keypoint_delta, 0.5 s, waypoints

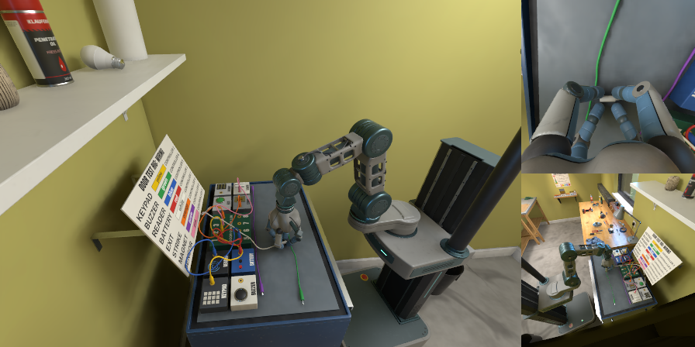R 72 684 583, 0 100 0, -92 0 40, 25, tips 0 -22 158, 22 0 157, 0 22 157, -22 0 157. Base. Camera 1676, -1 55 83, 100 1 0

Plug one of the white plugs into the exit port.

R499502501491500504509500496t500505500i495500500m500495500r505500500 B500500500
